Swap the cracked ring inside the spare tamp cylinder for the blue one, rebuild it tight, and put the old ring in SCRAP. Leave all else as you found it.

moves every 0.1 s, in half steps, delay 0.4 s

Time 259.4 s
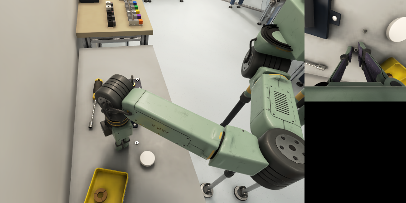C551 R484640318500600500549500413015e567581282

hold
R500500500500500500497
hold
hold
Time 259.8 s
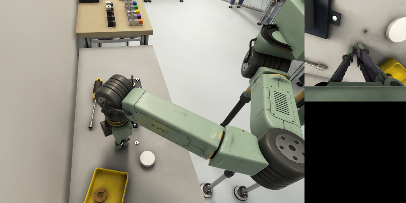C551 R484640318500600500549500413007e567581282

hold
hold
R500476500
R500448500
R500420500
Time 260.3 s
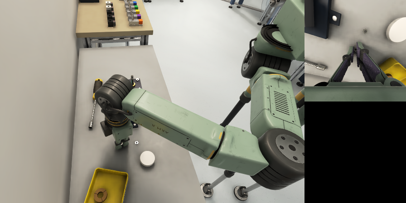C551 R484640318500600500549500413007e567581282

R500400500500502500500
R500386504500506500500
R501382512500508500500
R502384526501510498500
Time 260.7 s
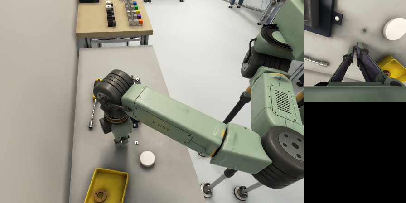C551 R484632318500600500549500413006e567576283

R505392541501510498500
R507410558498510499500
R509436571498510499500
R510460583501510498500
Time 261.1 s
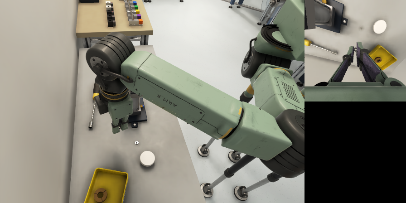C551 R484607319499600500546500411006e566564287

R509480589500510500500
R509502568500510500500
R505518546500510500500
R502538522503506499500
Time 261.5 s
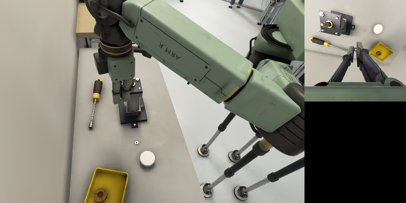C551 R485590331500600500539500408006e562556291

R501552507
R500548500
R500536500
R501518498
